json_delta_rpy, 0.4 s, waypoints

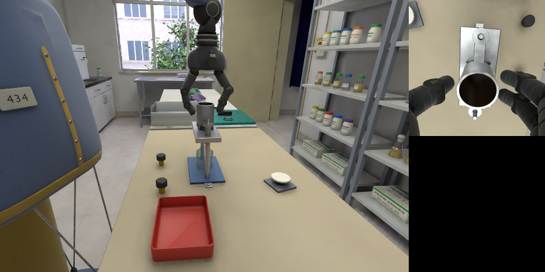R 485 255 220, 0 0 -100, -94 -35 0, 66, tips 0 -45 176, 15 44 178, -15 43 178. Base. Camera 626 -398 368, -20 92 -34, 97 22 2

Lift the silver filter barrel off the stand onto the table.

{"arm": {"position": {"x": -0.3, "y": 0.1, "z": 0.3}, "grip": 0.20, "thumb": {"thumb_x": 0.0, "thumb_y": 24.6, "thumb_z": -4.6}, "index": {"index_x": 0.0, "index_y": -19.7, "index_z": -2.7}, "middle": {"middle_x": 0.0, "middle_y": -19.9, "middle_z": -2.7}}, "base": {"forward": 0.2, "left": 0.1, "turn_left": 0.0}}
